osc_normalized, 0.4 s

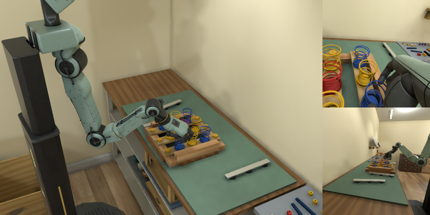R 494 -265 125, 20 23 -95, 65 -76 -4, 31, tips 21 22 132, 21 91 134, 8 53 78, -13 51 69. Camera -312 -1288 1112, 48 71 -52, 83 -56 -1

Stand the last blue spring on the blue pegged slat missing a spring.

[0.000, 0.000, -0.003, 0.000, 0.000, 0.000, 0.48, -0.004, -0.017, 0.001, 0.000, 0.013, 0.001, 0.000, 0.000, 0.000, 0.000, 0.000, 0.000]
